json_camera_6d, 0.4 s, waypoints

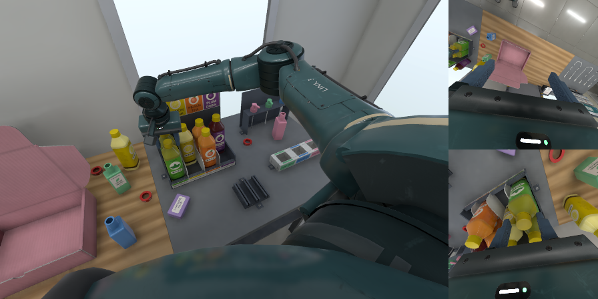R -187 -22 620, -4 54 84, -98 15 -14, 52. L -480 -29 -25, 0 70 72, -81 42 -41, 110. Base. Head -36 46. Camera 626, 0 -70 -72
{"right": {"position": [-0.187, -0.022, 0.620], "rotation": [0.202, 0.829, -0.522, -0.979, 0.151, -0.141], "gripper": 0.052}, "left": {"position": [-0.480, -0.029, -0.025], "rotation": [0.592, 0.579, -0.561, -0.806, 0.425, -0.412], "gripper": 0.110}, "base": [0.000, 0.000, 0.000], "head": [-0.633, 0.800]}

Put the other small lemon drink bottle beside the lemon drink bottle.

{"right": {"position": [-0.201, -0.037, 0.599], "rotation": [0.270, 0.817, -0.509, -0.961, 0.199, -0.190], "gripper": 0.052}, "left": {"position": [-0.480, -0.029, -0.025], "rotation": [0.592, 0.579, -0.561, -0.806, 0.425, -0.412], "gripper": 0.110}, "base": [0.000, 0.000, 0.000], "head": [-0.633, 0.800]}
